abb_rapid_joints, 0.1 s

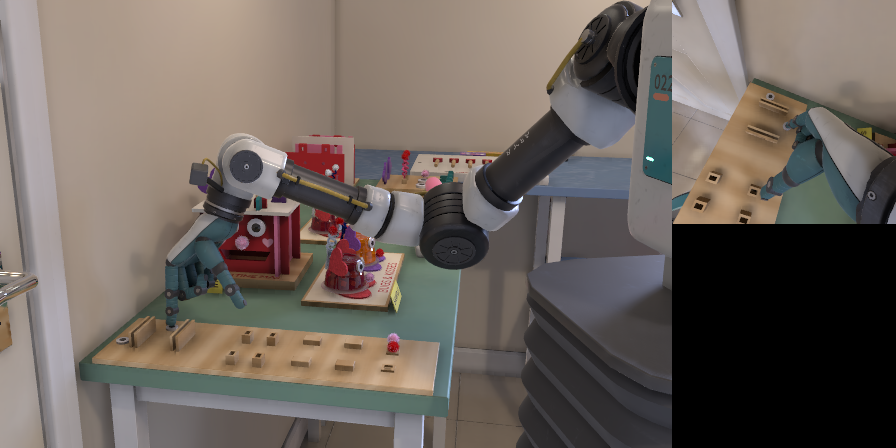R joints 25 35 89 40 -90 32, 507 -405 42, -17 40 -90, 86 -38 -33, 71, tips 15 -13 123, 15 103 125, 6 44 74, -10 40 66, -21 39 59. Torso joints 360. Base. Camera 459 574 434, -14 -95 -27, -99 14 0
MoveAbsJ [24.5,35.0,89.5,39.9,-89.7,32.5], vmax, fine, tool0;
g_MoveTo 70.8;
Set_thumb [15.4,-12.7,122.9];
Set_index [15.2,102.6,124.7];
Set_middle [6.1,43.6,74.3];
Set_ring [-9.7,40.4,65.9];
Set_little [-21.2,39.1,59.1];
Set_torso [360.0];
Set_base [0.0,0.0,0.0];

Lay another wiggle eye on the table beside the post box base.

MoveAbsJ [23.9,36.5,89.3,41.4,-89.2,32.4], vmax, fine, tool0;
g_MoveTo 70.7;
Set_thumb [15.4,-12.7,123.0];
Set_index [14.7,106.7,123.3];
Set_middle [6.1,43.6,74.4];
Set_ring [-9.8,40.4,66.1];
Set_little [-20.8,39.3,58.7];
Set_base [0.0,-0.1,0.0];
